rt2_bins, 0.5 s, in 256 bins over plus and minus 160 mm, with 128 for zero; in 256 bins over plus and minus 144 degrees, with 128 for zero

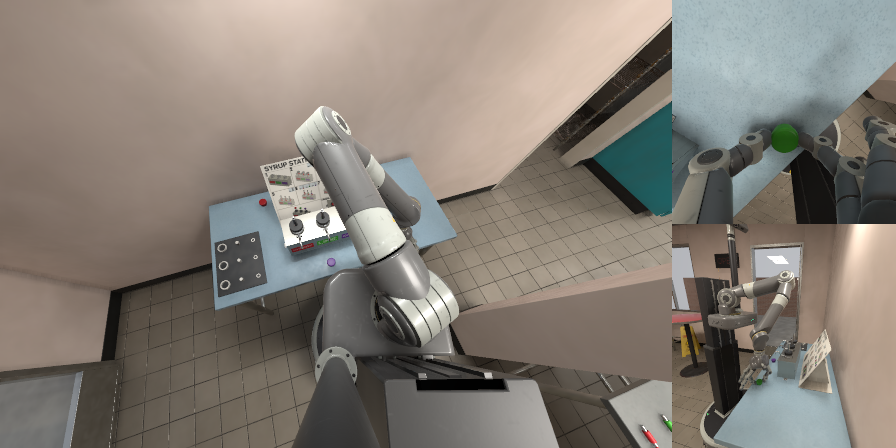R 371 -90 21, -2 -3 -100, -58 -81 3, 30, tips 0 -27 175, 30 108 170, 0 27 177, -30 108 170. Base. Head 0 63. Camera 3 156 944, 45 0 -89, -1 -100 0

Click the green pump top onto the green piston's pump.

0 133 150 194 128 128 135 228 128 128 128 128 124 131 128 128 128 128 121 132 128 128 128 128 128
